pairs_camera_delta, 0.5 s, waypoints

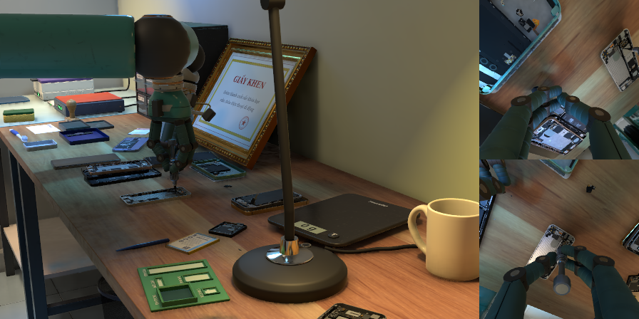R -132 9 1295, 3 97 24, 87 10 -48, 5, tips 0 -11 145, 12 11 146, -12 12 146. L -152 6 1441, -17 98 1, -34 -5 -94, 0, tips 0 6 145, 12 -4 146, -12 -3 146. Base. Camera 391, -2 -97 -25

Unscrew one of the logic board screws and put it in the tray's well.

R: position x=+0 y=+2 z=-4 rotation rx=-1.4 ry=-56.8 rz=-14.6 grip=-5 thumb thumb_x=+0 thumb_y=+19 thumb_z=-10 index index_x=+0 index_y=-16 index_z=-7 middle middle_x=+0 middle_y=-17 middle_z=-8 | L: position x=+0 y=+0 z=+0 thumb thumb_x=+0 thumb_y=-2 thumb_z=-1 index index_x=+0 index_y=+2 index_z=-1 middle middle_x=+0 middle_y=+2 middle_z=+0 | base forward=+0 left=+0 turn_left=+0.0
